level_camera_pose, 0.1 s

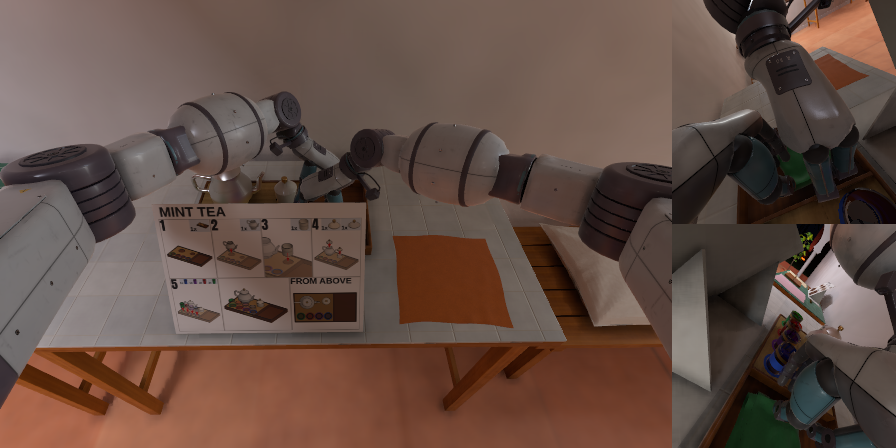R -45 636 592, -5 99 10, -100 -6 4, 25, tips 21 35 153, 30 80 154, 6 80 155. L -44 634 660, -12 99 -11, -99 -12 -6, 25, tips 21 -35 153, 30 -81 154, 5 -81 155. Base. Head 0 49. Camera 723, 0 75 66, 100 0 0
R489659398495599510400494504025t500500500i500500500m500500500 L489658415488599489401488494025t500500500i500500500m500500500 B500500500 E500500

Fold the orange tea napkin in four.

R490659398495599510400494505025 L489657415488599489401488493025
